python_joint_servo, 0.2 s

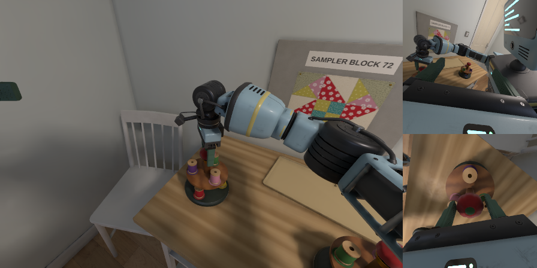R joints 112 19 -78 65 -97 98 -44, 621 -134 961, 0 1 -100, 100 -1 0, 65. L joints 80 45 -7 120 -49 70 -12, 374 163 1277, -5 -100 -7, -99 4 12, 110. Torso joints 413. Base. Camera 197 -19 1339, 81 -18 -55, -22 -98 0
right.servo_j([1.960, 0.326, -1.364, 1.129, -1.699, 1.711, -0.774])
right.gripper.move(0.065)
left.servo_j([1.393, 0.779, -0.123, 2.086, -0.863, 1.219, -0.211])
left.gripper.move(0.110)
torso.move(0.413)
base.move(0.000, 0.000, 0.000)

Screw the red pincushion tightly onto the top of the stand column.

right.servo_j([1.955, 0.327, -1.355, 1.133, -1.706, 1.713, -0.521])
right.gripper.move(0.047)
